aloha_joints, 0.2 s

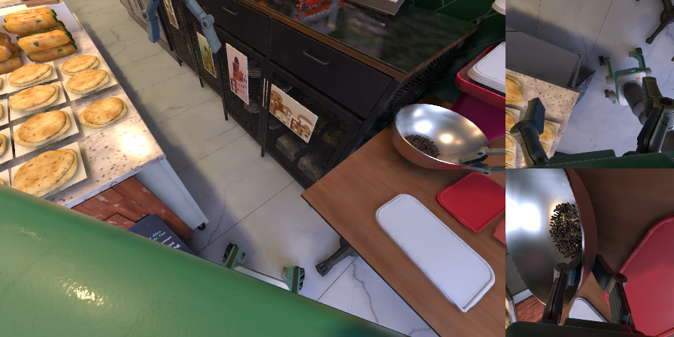R joints 124 63 28 95 -35 -33 24, 546 -427 817, 35 51 -79, -44 -66 -61, 3. L joints 152 33 35 107 -45 -71 41, 456 276 1038, 0 0 -100, 0 -100 0, 116. Torso joints 231. Base. Head 18 57. Camera 110 19 1220, 51 17 -84, 31 -95 0
[2.648, 0.581, 0.605, 1.875, -0.786, -1.233, 0.713, 1.00, 2.168, 1.098, 0.485, 1.663, -0.615, -0.576, 0.426, 0.03, 0.231, 0.000, 0.000, 0.000, 0.316, 1.002]

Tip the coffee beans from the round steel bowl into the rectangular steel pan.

[2.649, 0.583, 0.604, 1.877, -0.787, -1.232, 0.714, 1.00, 2.296, 1.127, 0.427, 1.747, -0.655, -0.611, 0.467, 0.00, 0.231, 0.000, 0.000, 0.000, 0.315, 1.001]
